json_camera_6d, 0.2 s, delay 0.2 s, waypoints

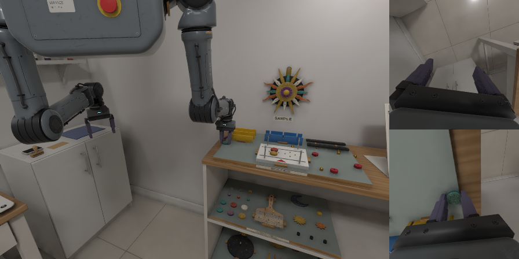R 175 68 1067, 3 94 33, -91 -11 41, 33. L -456 16 935, 4 94 33, -82 22 -53, 94. Base. Camera 456, -4 -94 -33
{"right": {"position": [0.175, 0.068, 1.067], "rotation": [-0.423, 0.310, -0.852, -0.906, -0.110, 0.409], "gripper": 0.033}, "left": {"position": [-0.456, 0.016, 0.935], "rotation": [0.577, 0.247, -0.779, -0.816, 0.220, -0.535], "gripper": 0.094}, "base": [0.000, 0.000, 0.000]}

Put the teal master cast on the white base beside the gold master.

{"right": {"position": [0.177, 0.058, 1.060], "rotation": [-0.414, 0.315, -0.854, -0.910, -0.106, 0.402], "gripper": 0.023}, "left": {"position": [-0.456, 0.016, 0.935], "rotation": [0.574, 0.247, -0.781, -0.818, 0.219, -0.532], "gripper": 0.094}, "base": [0.000, 0.001, 0.000]}
